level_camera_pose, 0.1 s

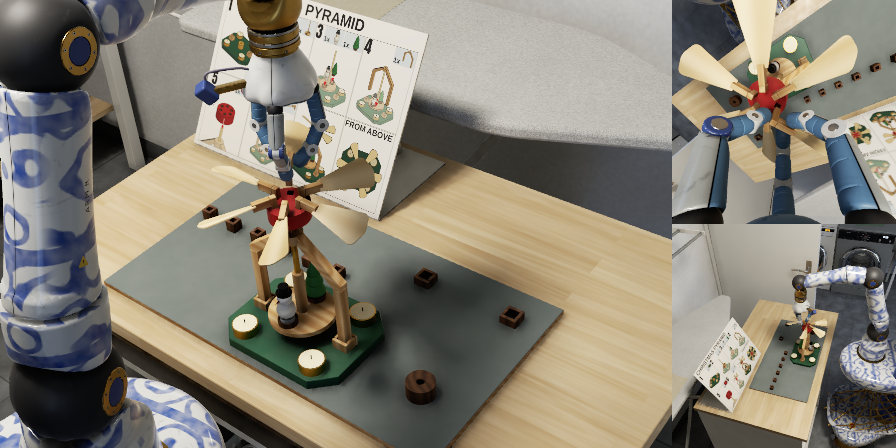R -111 679 1006, 1 100 -8, 15 8 99, 16, tips 0 -25 147, 11 5 145, -10 4 145. Base. Camera 959, -5 61 79, 100 8 0
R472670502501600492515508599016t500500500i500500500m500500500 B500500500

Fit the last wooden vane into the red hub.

R472671502504599490514509599001i496499498m504499498
